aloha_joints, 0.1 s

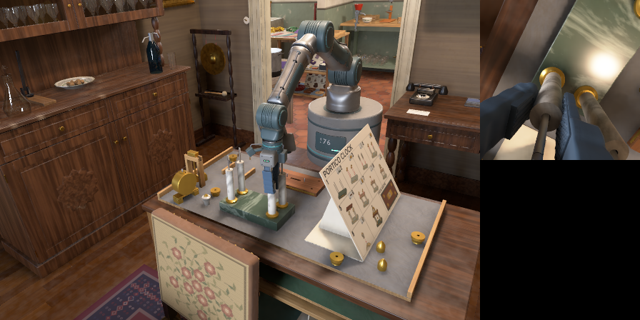R joints -3 55 70 0 56 -100, 720 33 158, 0 0 -100, -97 -23 0, 24. Torso joints 299. Base. Camera 1615 580 796, -71 -54 -45, -58 81 -6
[-0.049, 0.955, 1.213, -0.004, 0.969, -1.749, 0.27, 0.299, 0.000, 0.000, 0.000]

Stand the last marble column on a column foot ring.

[-0.049, 0.955, 1.214, -0.005, 0.968, -1.748, 0.44, 0.299, 0.000, 0.000, 0.000]
